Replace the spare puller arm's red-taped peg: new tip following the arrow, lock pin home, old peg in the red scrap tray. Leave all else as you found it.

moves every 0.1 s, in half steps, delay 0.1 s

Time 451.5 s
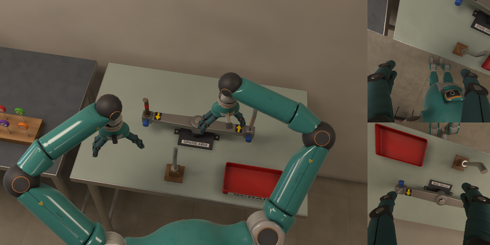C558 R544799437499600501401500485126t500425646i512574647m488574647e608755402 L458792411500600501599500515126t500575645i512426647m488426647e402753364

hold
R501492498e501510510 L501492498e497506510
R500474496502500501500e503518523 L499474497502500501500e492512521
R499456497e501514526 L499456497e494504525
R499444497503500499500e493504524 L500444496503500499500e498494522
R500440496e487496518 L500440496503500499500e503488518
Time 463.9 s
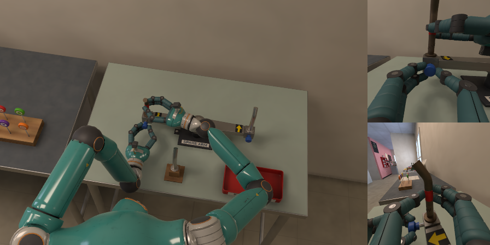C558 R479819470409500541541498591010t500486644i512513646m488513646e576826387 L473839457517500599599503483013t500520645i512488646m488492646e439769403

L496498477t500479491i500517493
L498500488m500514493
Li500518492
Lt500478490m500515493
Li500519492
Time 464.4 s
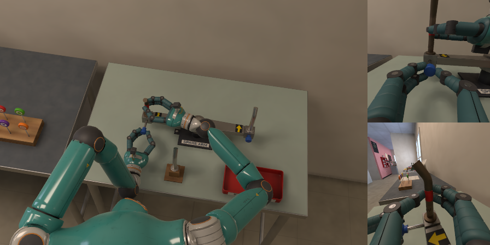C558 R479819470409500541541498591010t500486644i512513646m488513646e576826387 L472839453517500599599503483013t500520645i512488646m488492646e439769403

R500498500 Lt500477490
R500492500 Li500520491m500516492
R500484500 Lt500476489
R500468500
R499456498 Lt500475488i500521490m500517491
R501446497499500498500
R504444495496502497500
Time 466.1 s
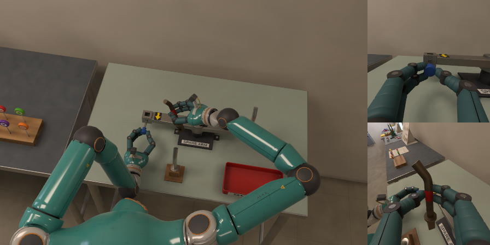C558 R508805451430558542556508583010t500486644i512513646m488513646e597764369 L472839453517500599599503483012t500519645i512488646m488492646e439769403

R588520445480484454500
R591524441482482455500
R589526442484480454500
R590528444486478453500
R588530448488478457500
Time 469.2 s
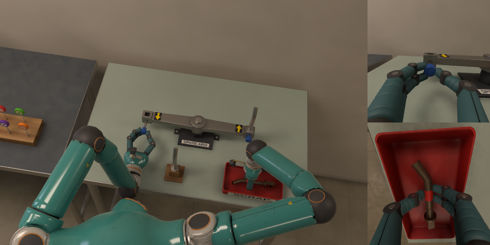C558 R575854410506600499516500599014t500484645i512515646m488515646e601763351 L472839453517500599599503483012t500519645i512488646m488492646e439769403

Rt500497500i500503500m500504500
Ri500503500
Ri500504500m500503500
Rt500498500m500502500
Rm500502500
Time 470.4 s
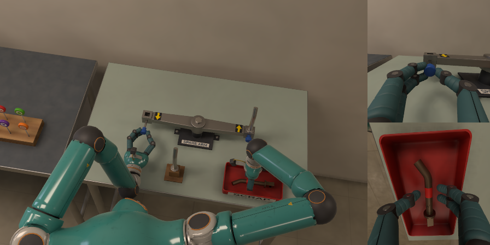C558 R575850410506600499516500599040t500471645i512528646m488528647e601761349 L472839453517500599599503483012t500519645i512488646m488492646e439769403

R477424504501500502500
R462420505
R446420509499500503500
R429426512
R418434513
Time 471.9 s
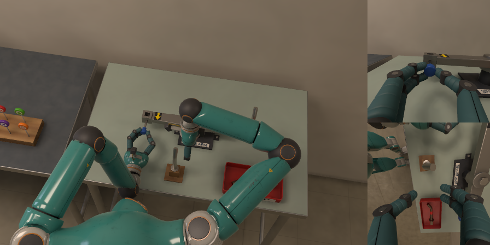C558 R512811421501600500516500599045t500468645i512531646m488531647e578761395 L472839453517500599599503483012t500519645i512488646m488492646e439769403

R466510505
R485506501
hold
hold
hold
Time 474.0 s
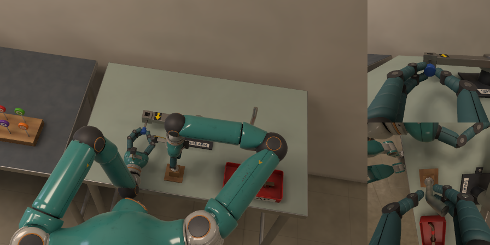C558 R504828420500600501515499599013t500483646i512515646m488513647e576768399 L472839453517500599599503483012t500519645i512488646m488492646e439769403

Rt500505500
Rt500503499i500498500m500497499
Rt500509496i500494497m500493497
Rt500515493i500489495m500488495
Rt500514493m500489495
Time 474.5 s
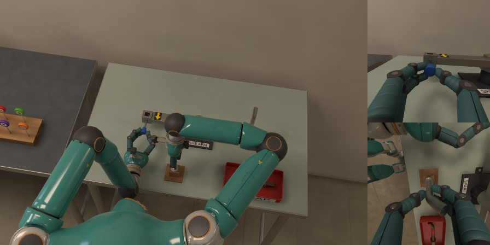C558 R504828420500600501515499599005t500488645i512512646m488508646e576768399 L472839453517500599599503483012t500519645i512488646m488492646e439769403

Rt500515493i500488495m500490496
hold
Rt500514494
R500492500
R500484500
R500468500t500513494m500492497
R500454500t500512494m500493497
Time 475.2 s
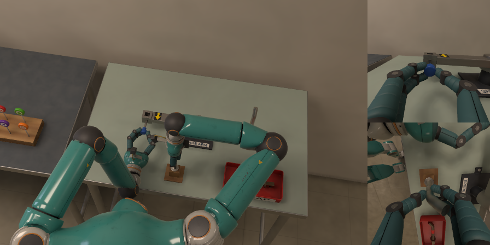C558 R504826420500600501515499599003t500489645i512512646m488507645e576767399 L472839453517500599599503483012t500519645i512488646m488492646e439769403

R498440501500496500500t500511495i500489496
R496436505500490500500e494470497
R493438513500474500500m500494497e485470501
R490448519499456498500m500494498
R487458526500440500500t500510496i500490496
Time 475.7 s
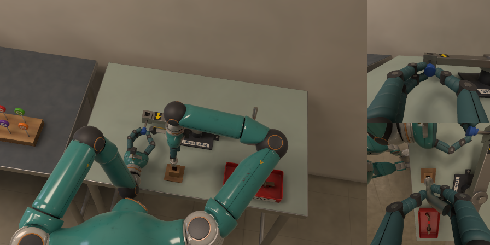C558 R503811422500600501501499600004t500489645i512512646m488507646e573760399 L472839453517500599599503483012t500519645i512488646m488492646e439769403

R482468530500428500500
R481472536500424500500t500509496m500494498
R480476538500422500500m500495498
R477478542500422500500t500508496i500491496
R477482545500422500500m500496498e462498523
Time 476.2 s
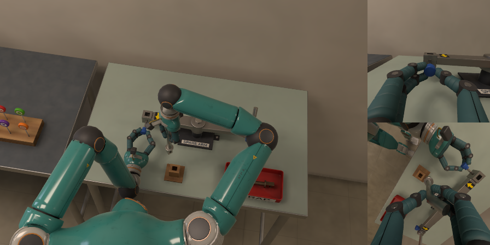C558 R498803431499600501438499579004t500488645i512512646m488508646e565762405 L472839453517500599599503483012t500519645i512488646m488492646e439769403

R474484548500422500500e461482517
R474486548500422500500e459486516
R472486549501422502500t500509496m500495498e456496520
R473492551500422500500t500510496i500490496e456488515
R472498554500420500500m500494498e454490516 L500504500498500501500
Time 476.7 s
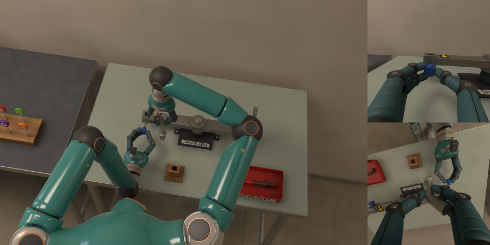C558 R491799445499600500402499517004t500488645i512512646m488508646e553759411 L472839453517500599599503483012t500519645i512488646m488492646e439769403

R471492552501420502500e451494515 L500498500
R472498549501422502500
R474498548503420501500
R475506546502422499500
R475506546500420500500t500509496m500496498
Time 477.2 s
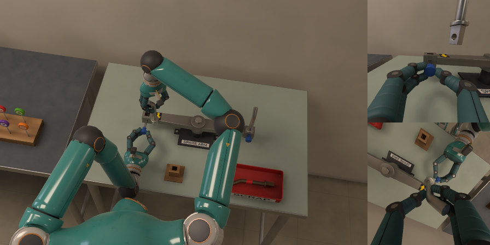C558 R485799459500600500416500446004t500488645i512512646m488507646e539760415 L472839453517501599599503483012t500519645i512488646m488492646e439769403

R477506542501422502500
R479508537501424502500i500491496
R482512533501430502500e459502504 Li500523489m500516493
R484514529502438499500
R489510522502458499500
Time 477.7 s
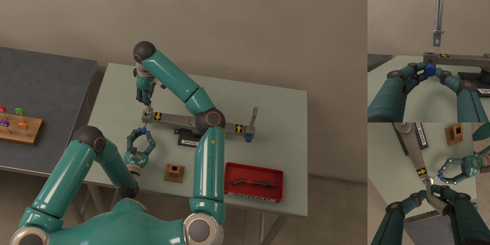C558 R479802469500600499469499405004t500488645i512512646m488508646e527762417 L472839453517501599599503483012t500519645i512488646m488492646e439769403

R492508514500478500500
R497504506501490502500
hold
hold
hold
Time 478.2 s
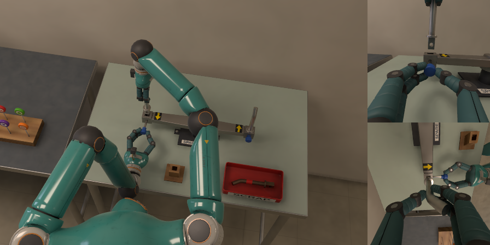C558 R478804472500600500485500401004t500488645i512512646m488508646e525763417 L472839453517501599599503483012t500519645i512488646m488492646e439769403

hold
R500500500500502500500
R500502500
R498506501500504500500
R498508501500506500500
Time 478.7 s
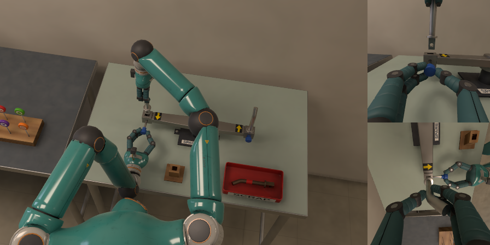C558 R477804472500600500483500401004t500488645i512512646m488508646e525764418 L472839453517501599599503483012t500519645i512488646m488492646e439769403

R498508501
R500504500500502500500
hold
hold
hold
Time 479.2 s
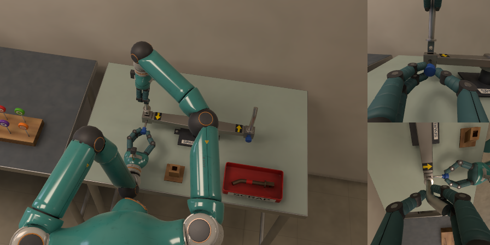C558 R477806472500600500481500402004t500488645i512512646m488508646e525764418 L472839453517501599599503483012t500519645i512488646m488492646e439769403

hold
hold
R499502498
R499508498
R499516498
R500522500
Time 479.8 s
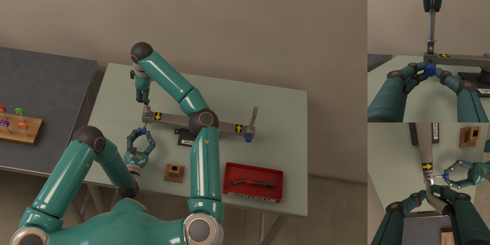C558 R477807472500600500481500402004t500488645i512512646m488508646e526766418 L472839453517501599599503483012t500519645i512488646m488492646e439769403

R500528500
R500530500
R500526500
R500516500
hold
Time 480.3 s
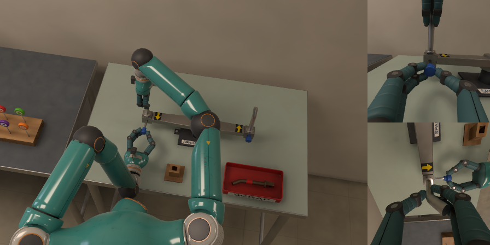C558 R477815472500600500481500402004t500488645i512512646m488508646e527769419 L472839453517501599599503483012t500519645i512488646m488492646e439769403

hold
Ri500490496
Rt500510496
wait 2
R500504500t500505498i500495498m500498499 L502500504
Rt500499500i500499500m500499500 L502500508
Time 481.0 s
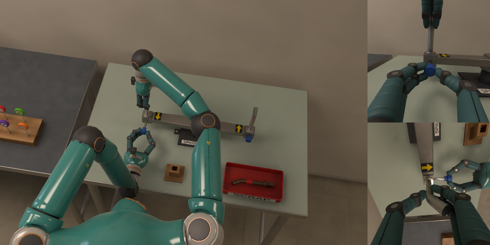C558 R477815472500600500481500402004t500488645i512512646m488507646e527770419 L473839453517501599599503483012t500519645i512488646m488492646e439769403

R499502498t500498500i500502500m500502500 L502500512
Rt500498500i500503500m500503500 L502500517
R499500498t500497500i500504500m500505500 L503500521
R501498497t500493500i500508500m500511501 L504500523
Rt500482500i500516500m500519501 L504498525
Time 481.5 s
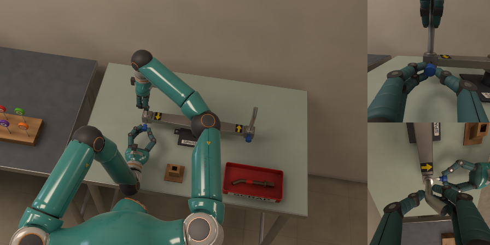C558 R477815472500600500481500402015t500483645i512517646m488513646e527770419 L473839458517501599599503483012t500519645i512488646m488492646e438769404

Rt500482500i500515501m500519501 L504500525
R506498499t500489500i500511500 L503500521
R514498497 L502500512
R529496495
R544494492e544492497
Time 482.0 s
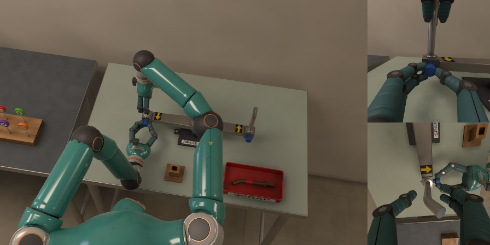C558 R480815471500600500481500402047t500467645i512532646m488531647e531770418 L474839462517501599599503483012t500519645i512489646m488492646e437769404

R561488491e559488491
R572482490
R580476488
R580478488
R565482490
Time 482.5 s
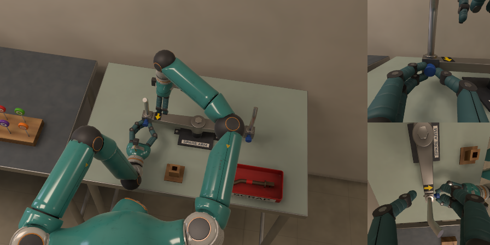C558 R499810468499600500481500402048t500467645i512532646m488531647e549767414 L474839462517501599599503483012t500519645i512489646m488492646e437769404

R544488492
R519494497
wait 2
Lt500481492i500518491m500512494
Lt500493498i500506498m500504498
R501500502 Lt500501500i500499500m500499500
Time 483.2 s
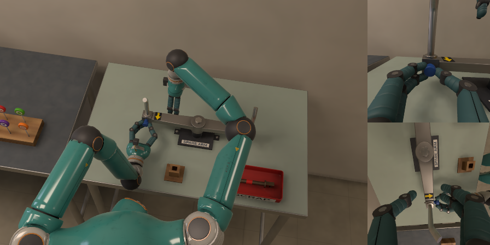C558 R505808466500600500481500402048t500467645i512532646m488531647e553767413 L474839462517501599599503483013t500520645i512488646m488492646e437769404

Lt500502500i500498500m500498500
Lt500503500i500497500m500497500
Lt500503500i500496500m500496500
Lt500507500i500489500m500485500
Li500491500
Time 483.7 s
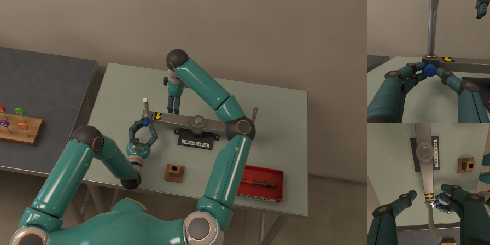C558 R505808467500600500481500402048t500467645i512532646m488531647e553767413 L474839462517501599599503483022t500524645i512484646m488488646e437769404

Lt500502500m500490500
Lt500497500
Lt500502500i500494500m500493500
L499500494t500509500i500488500m500488500
L499500485
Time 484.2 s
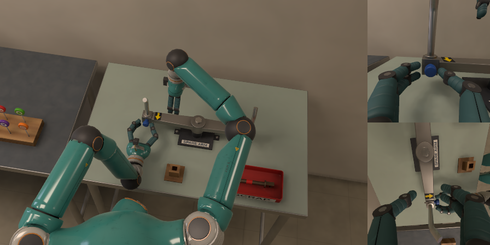C558 R505808467500600500481500402048t500467645i512532646m488531647e553767413 L474839462517501599599503483038t500528645i512474647m488473646e437769404

L499498469
L496494452e514492492
L490490440e514486492
L487486434e523482488
L489488447e532482480
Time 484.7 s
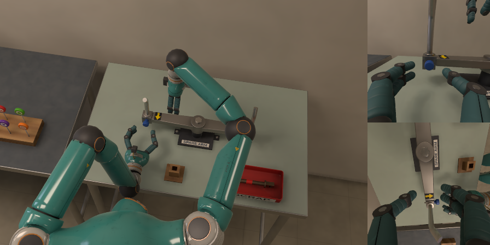C558 R505808466500600500481500402048t500467645i512532646m488531647e553767413 L472838450517501599598503483055t500536645i512465646m488465646e441766402

L494492464e536484478
L498496483e524492485
hold
hold
hold
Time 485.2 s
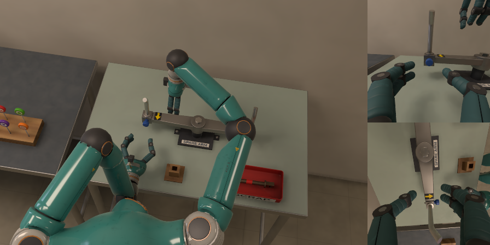C558 R505808467500600500481500402048t500467645i512532646m488531647e553767413 L471836444517501599599503483055t500536645i512465646m488464646e446764399

hold
hold
hold
hold
hold
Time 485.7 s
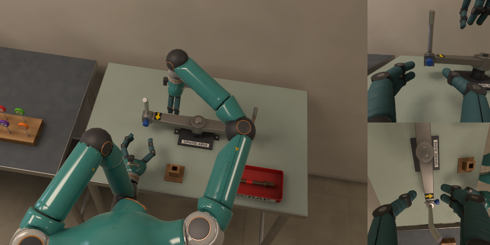C558 R505808467500600500481500402048t500467645i512532646m488531647e553767413 L471836444517501599599503483055t500536645i512465646m488464646e446764399

hold
hold
hold
hold
hold
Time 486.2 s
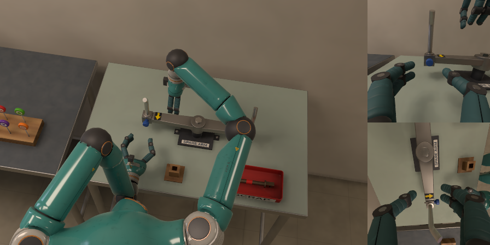C558 R505808466500600500481500402048t500467645i512532646m488531647e553767413 L471836444517501599599503483055t500536645i512465646m488464646e446764399

done
